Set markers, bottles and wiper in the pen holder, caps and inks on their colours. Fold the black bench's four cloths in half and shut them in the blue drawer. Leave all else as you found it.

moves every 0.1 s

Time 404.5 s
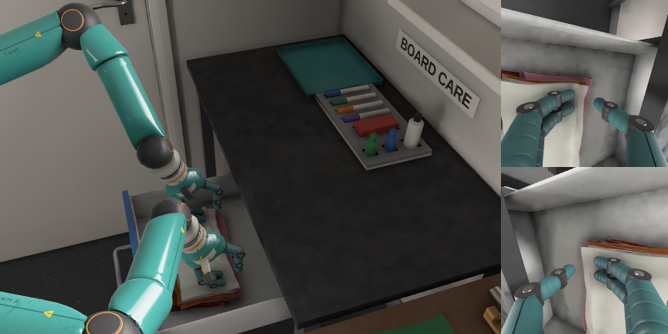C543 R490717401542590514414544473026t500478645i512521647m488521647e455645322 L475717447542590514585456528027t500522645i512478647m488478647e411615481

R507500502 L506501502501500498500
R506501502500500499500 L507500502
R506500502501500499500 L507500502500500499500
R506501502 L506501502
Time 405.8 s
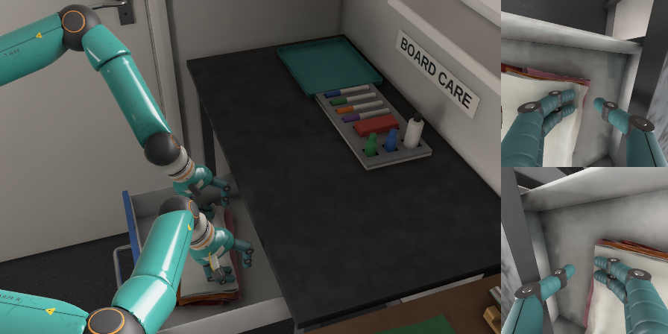C543 R494714402543589514415545473026t500478645i512521647m488521647e455644323 L479714449543589514585455528027t500522645i512479647m488479646e411615481

R492479497498500505500 L491479497498501505500
R491478497498500506500 L491478497498500506500
R490478497498500507500 L491478497498499507500
R491478496497500508500 L490478497498500508500e493487503
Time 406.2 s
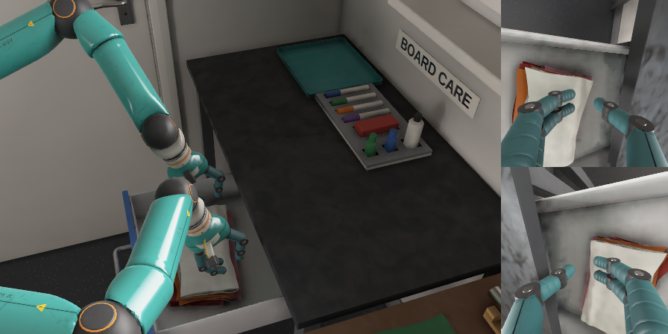C543 R489705401535593511411537472026t500478645i512521647m488521647e455639322 L475705447535593511588463529027t500522645i512479647m488478647e408610483

R490478496497499508500 L489477497498500508500
R490479497497499507500 L490478496497500508500
R491478497498500507500 L490478496497500508500
R491480497498500507500e499485501 L491480498498500507500
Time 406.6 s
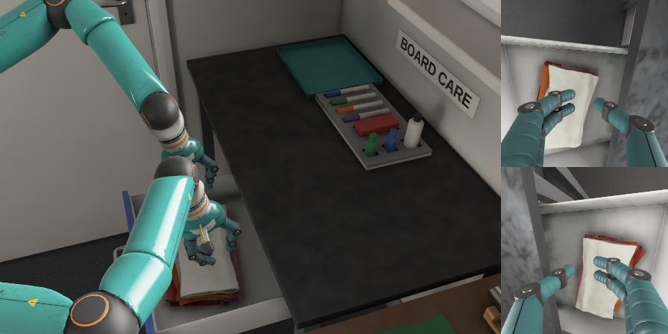C543 R485695400524597508408525470026t500478645i512521647m488521647e455634322 L470695446524597507592475530027t500522645i512479647m488479647e405605485

R492482497498500506500e499487501 L492482498499500506500
R494486498498500505500 L494487498499500504500
R496492498 L496492499499500503500
R498495500499500502500 L498495499499500502500
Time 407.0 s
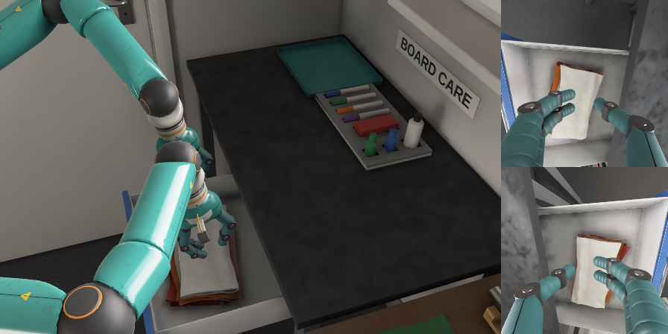C543 R482689398517598506407518469026t500478645i512521647m488521647e455630323 L467689445517598506594482530027t500522645i512479647m488479647e403603486

hold
R500500500
hold
Rt500499500i500502500m500502500 Lt500502501i500499500m500499500
R497500501500500499500 L499500502
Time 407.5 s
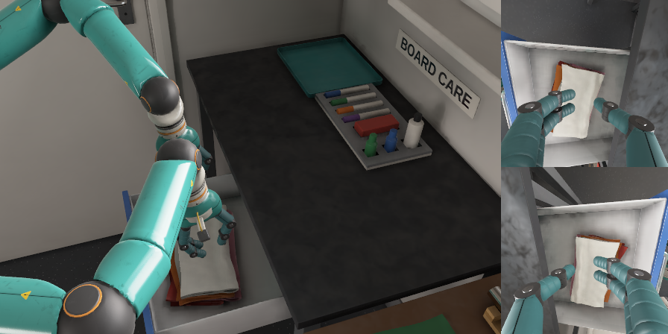C543 R481688398516599505406517469027t500477645i512521647m488521647e455630323 L466689445516599505594483530027t500523645i512479647m488478647e403603486

R494501502501500498500t500496500i500504500m500504500 L497499505t500504500i500496500m500496500
R492500502501501498500 L496498507
R490500502501500498500t500496500i500504500m500504500 L495498508
R489500503501500497500t500496500i500504500m500504500 L495497508t500504500i500496500m500496500
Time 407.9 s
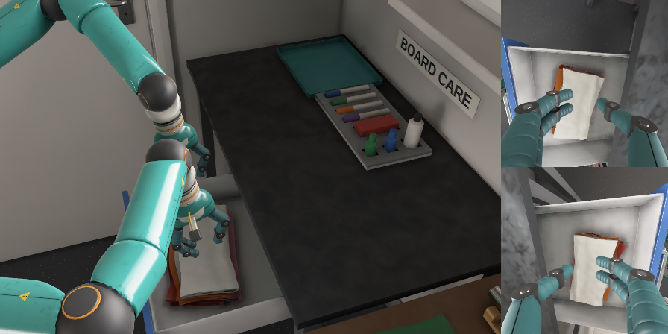C543 R478688399519598506407520470034t500474645i512525647m488525647e454630322 L465688447516599505594483530034t500526645i512475647m488475647e401603489

R489501503501500497500t500496500i500504500m500504500 L495497508
R490500503t500495500i500505500m500505500 L494498508t500505500i500495500m500495500
R490500503500500498500 L494498508t500503500
R489500503501500497500t500495500i500505500m500505500 L495498508t500505500i500495500m500495500
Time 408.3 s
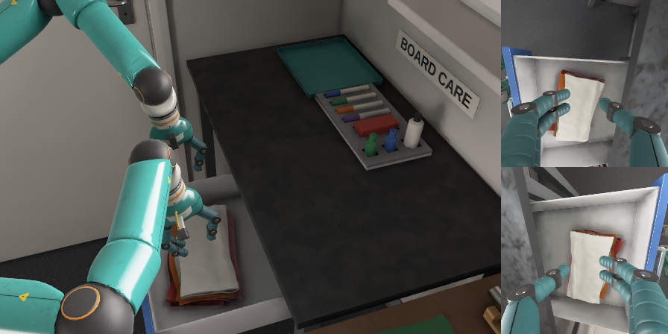C543 R474689401523597507408524470044t500469645i512530647m488530647e454629322 L462687451517598505594483530043t500531646i512471647m488470647e399602492

R489500503501500497500 L495498508t500503500
R489500503501500498500t500495500i500505500m500505500 L495498508t500505500i500495500m500495500
R489501503501500498500 L495498508
R489501503501500498500t500494500i500506500m500506500 L494498508t500506500i500494500m500494500
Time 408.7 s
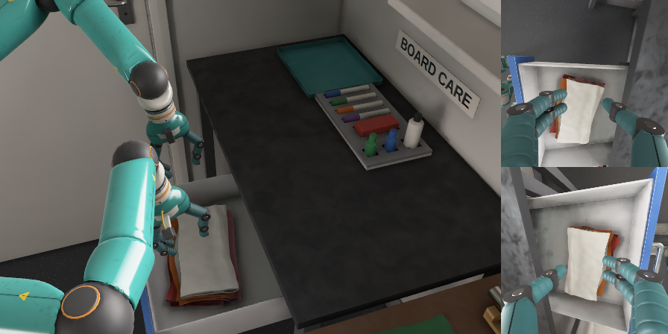C543 R469689402527596509409528471054t500464645i512535647m488535647e454629322 L460686454516599505594483530053t500535646i512466647m488466647e396601495

R490500502501500498500t500497500i500504500m500504500 L494497508t500503500i500497500m500497500
R490500503501500497500t500494500i500506500m500506500 L495498508t500506500i500494500m500494500
R490500503500500497500t500497500i500504500m500504500 L495498508t500503500i500496500m500497500e494496504
R489500503500500498500t500494500i500506500m500506500 L495498508t500506500i500494500m500494500
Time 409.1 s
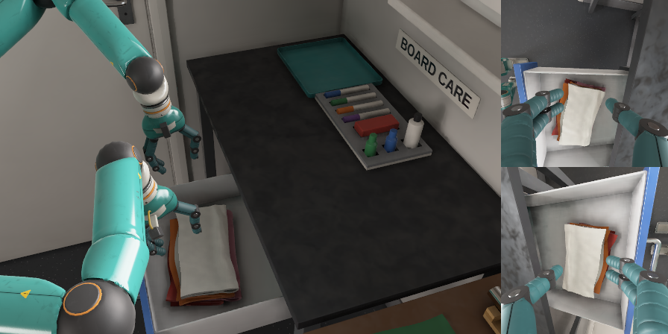C543 R464689403531595510410532471065t500458645i512540647m488540647e455629324 L457685458516599505594483530063t500541646i512461647m488461647e393600498

R489500502501500498500t500496500i500504500m500504500 L495497508t500503500
R489501503501500497500t500494500i500506500m500506500 L494498508t500506500i500494500m500494500
R490501503501500497500t500496500i500504500m500504500 L494498508t500504500i500496500
R490501503501500498500t500494500i500506500m500506500 L495498508t500506500i500494500m500494500
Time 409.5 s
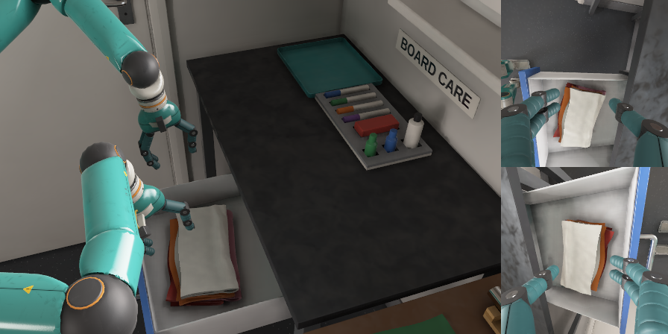C543 R459689404535593511411536471076t500453646i512546647m488546647e455629325 L455684461516599505594483530074t500546646i512455647m488455647e390599500

R491501502501500498500t500496500m500504500 L495498508
R491502502501500497500t500494500i500506500m500506500 L494498508t500506500i500494500m500494500
R492502503501500497500t500497500i500503500m500503500 L494498508t500504500
R492502503501500497500t500494500i500506500m500506500 L495498508t500506500i500495500m500495500
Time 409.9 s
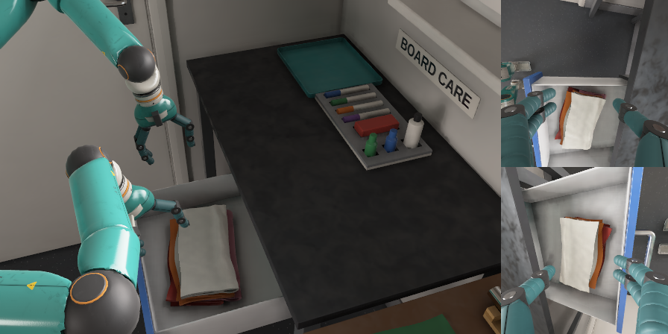C543 R456690406538591513413540472087t500447646i512551647m488551647e455630327 L452683465516599505594483530086t500552646i512449647m488449647e386599503

R493502502501500497500t500497500i500503500m500503500e500497507 L495499508t500503500
R492503502501500497500t500494500i500506500m500506500 L494499508t500505500i500495500m500495500
R492503503501500497500t500497500i500503500m500503500 L494498508t500503500
R492503502501500497500t500494500i500506500m500506500 L494498508t500506500i500494500m500494500
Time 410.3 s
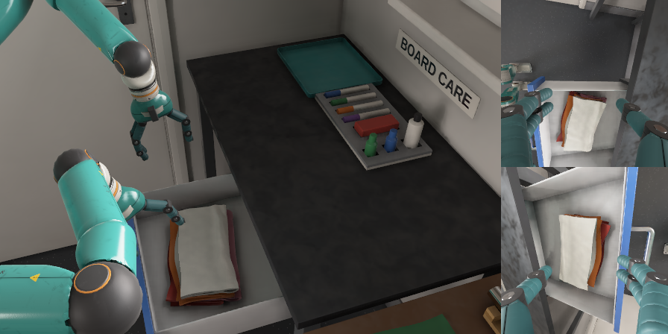C543 R452691407543589514415545473097t500442646i512557647m488556647e456630330 L450682469516599505594483531095t500556646i512445647m488445647e383599506

R493502502501500496500t500497500i500503500m500503500 L495499508t500503499i500497499m500497499
R492503502501500497500t500494500i500507500m500507500 L495499508t500506499i500494499m500494499
R492503503501500497500t500497500i500503500m500503500 L494498508t500503500i500497500m500497500
R493503502501500497500t500494500i500507500m500507500 L494498508t500506500i500494500m500493500
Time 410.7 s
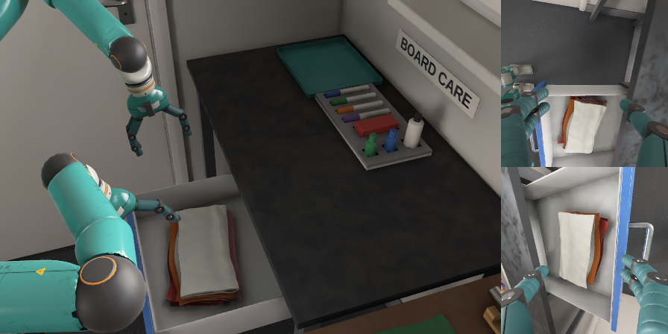C543 R449692408548587516418550474108t500437646i512562647m488562647e456631334 L447682472516599505594483530106t500562645i512439647m488439647e379599509

R493504502501500497500t500497499i500503499m500503499 L494499508t500502500i500498500m500498500
R494506502501500497500t500494499i500506499m500506499 L495499507t500506500i500494500m500494500
R495507502501500497500t500497500i500503500m500503500 L495498507t500503500i500497500m500498500
R496512503501500497500t500494500i500506500m500506500 L494498507t500506501i500493500m500493500
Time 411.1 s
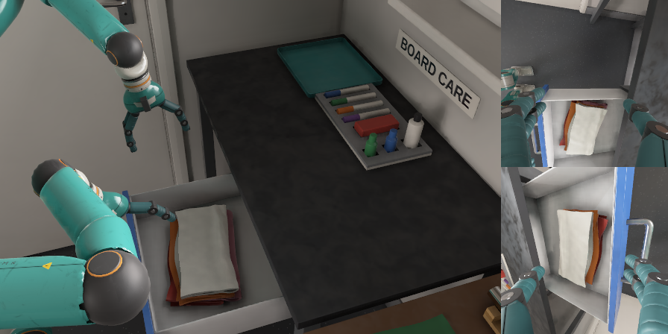C543 R447694409552584517420554474120t500431645i512568647m488568646e456633337 L445681475516599505594483530117t500567645i512433647m488433647e376600511

R497517503501500496500t500498500i500502500m500502500 L493498508t500502500i500498500m500498500
R498519502501500496500t500496500i500504500m500504500 L493498507t500505500i500495500m500495500
R499518502501500497500 L494498506t500503500i500498500m500498500
R499513502t500497500i500503500m500503500 L496498505t500505500i500496500m500496500
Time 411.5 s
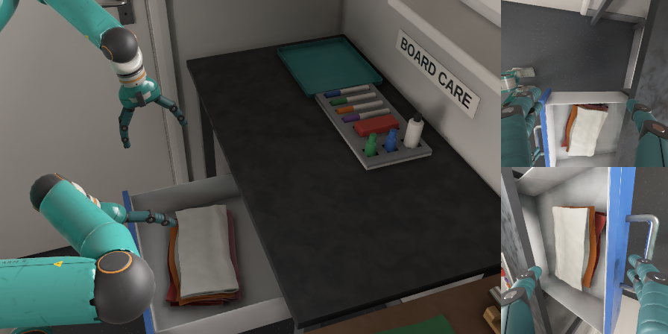C543 R446702410556581518423559475126t500427645i512573647m488573646e457639341 L442680478516599505594483531126t500572645i512428647m488428647e372600514

R499509501500500499500 L497499504
R500505500
hold
hold
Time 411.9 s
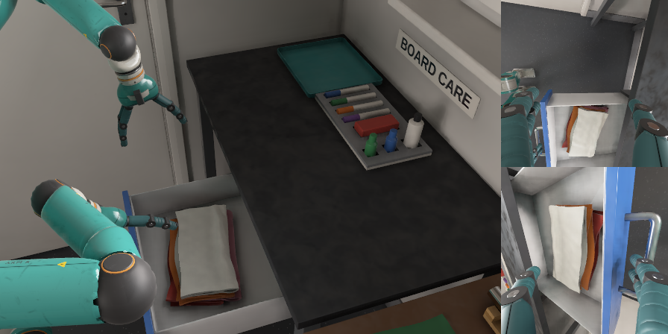C543 R446705410557580518424560475126t500425645i512574647m488574646e457641342 L441680479516599505594483530126t500575645i512426647m488426647e371600514

R502500501 L500500500
R504500502501500499500
R506500502
R507500502
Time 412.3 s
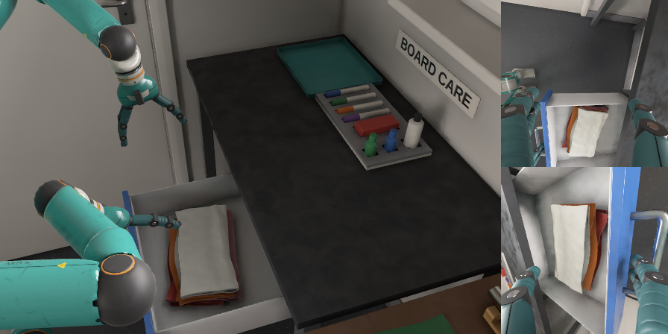C543 R448705411558579519424561476126t500425645i512574647m488574647e457641341 L441680479516599505594483530126t500575645i512426647m488426647e371600514

R507500502
R508500502500500499500
R511500503501500498500
R515499505501500497500
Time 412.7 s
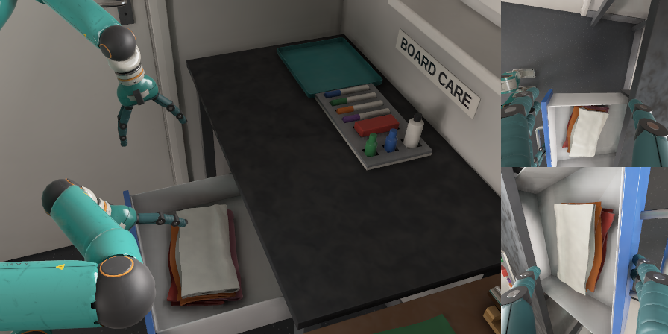C543 R452705412559579519425562476126t500425645i512577646m488576646e457641340 L441680479516599505594483530126t500575645i512426647m488426647e371600514

R520499506501501496500
R521500507501501496500i500497501
R521500507501500496500i500496501m500497501
R520500506502500496500i500496502m500496502 L500500500
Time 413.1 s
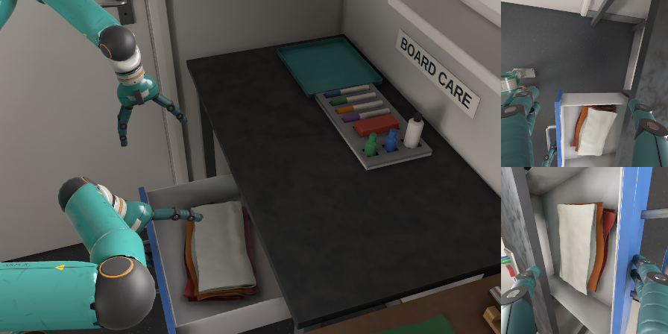C543 R460704415563575520428566477126t500425645i512576645m488576646e457640340 L441680479516599505594483531126t500575645i512426647m488426647e371600514

R519499506502500495500i500495502
R519499506502500496500m500496502
R520500507501500496500i500495502m500496502
R520500507501500496500m500496502
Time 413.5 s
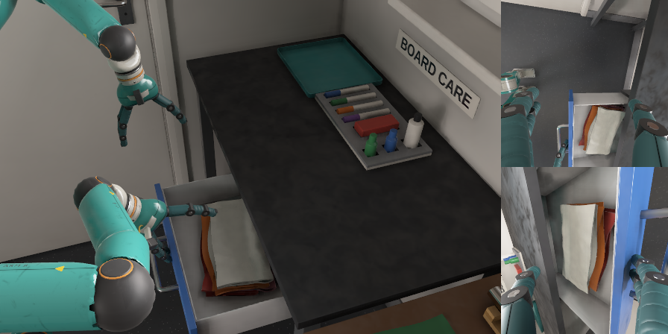C543 R469704417566572521432570478126t500425645i512575646m488575647e457641339 L441680479516599505594483530126t500575645i512426647m488426647e371600514

R520499507502500496500
R520499506502500496500m500496501
R519500506502500495500e500498502
R519500507502500496500e500499503
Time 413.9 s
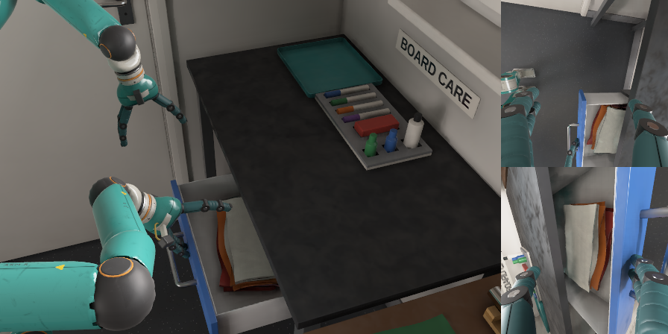C543 R477703420570567523436574479126t500425645i512574647m488573647e457640339 L441680479516599505594483530126t500575645i512426647m488426647e371600514

R519499507501500496500
R519499507501500496500
R519499507502500496500
R520499506502500496500
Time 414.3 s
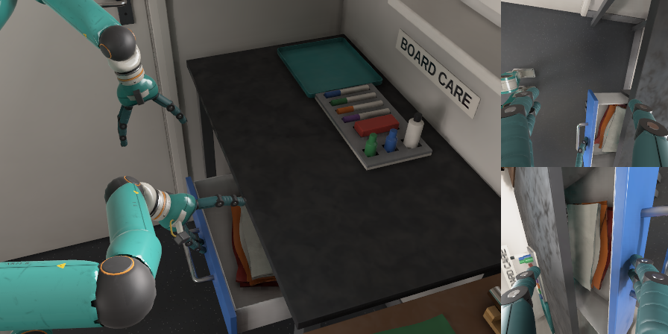C543 R485703423574564524440577480126t500425645i512574647m488573647e457641340 L441680479516599505594483530126t500575645i512426647m488426647e371601514

R518500505m500498501
R517501505
R516501505501500499500
R515501505
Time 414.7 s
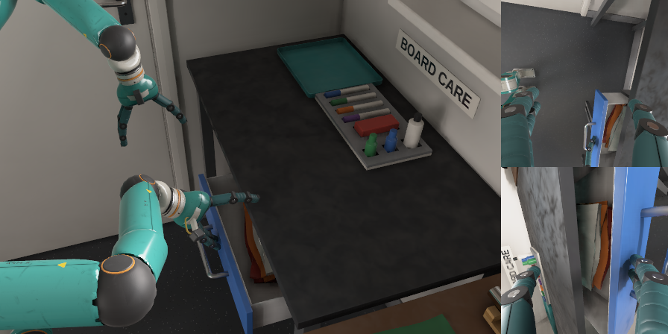C543 R492702425575562524441578481126t500425645i512574647m488573647e457641341 L441680479516599505594483531126t500575645i512426647m488426647e371601514

R515501505
R515501505
R516501506
R515501505
